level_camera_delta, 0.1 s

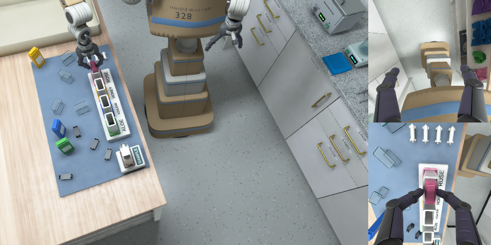R -311 1109 747, 1 100 0, 93 -2 36, 26, tips 0 -21 146, 0 21 146. L 266 959 778, 0 100 0, -99 0 -17, 126, tips 0 75 146, 0 -74 147. Base. Camera 1269, 9 91 40, 100 -10 0

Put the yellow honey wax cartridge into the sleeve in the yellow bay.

R500484501500501500509t500495500i500504500 L500500500 B500500500
